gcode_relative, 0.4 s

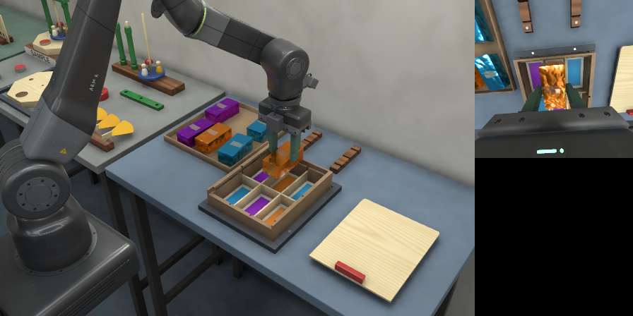R 525 -246 109, 1 1 -100, -3 -100 -1, 48. Base. Camera -235 -764 768, 61 53 -59, 63 -77 -4

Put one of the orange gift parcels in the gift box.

G91 G1 X-2.7 Y-3.7 Z-0.4 A-0.3 B0.1 C0.0 S46.4
